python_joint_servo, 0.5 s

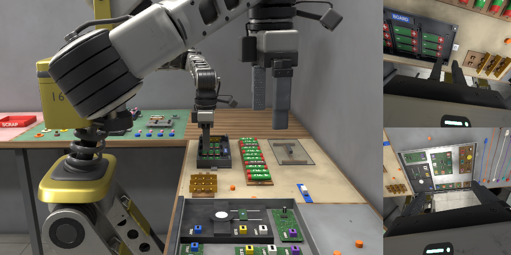R joints 141 81 -111 109 -72 115 -150, 330 -399 316, 0 0 -100, 0 -100 0, 110. L joints 84 49 -99 135 78 -84 79, 290 152 77, -1 1 -100, -14 -99 -1, 24. Torso joints 375. Base. Camera 177 -937 449, 6 96 -27, 100 -7 -3
right.servo_j([2.469, 1.407, -1.945, 1.894, -1.261, 2.009, -2.612])
right.gripper.move(0.110)
left.servo_j([1.473, 0.857, -1.735, 2.363, 1.361, -1.460, 1.387])
left.gripper.move(0.024)
torso.move(0.375)
base.move(0.000, 0.000, 0.000)

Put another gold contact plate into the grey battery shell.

right.servo_j([2.469, 1.407, -1.945, 1.894, -1.260, 2.010, -2.611])
left.servo_j([1.426, 0.404, -1.703, 2.226, 1.358, -1.506, 1.703])
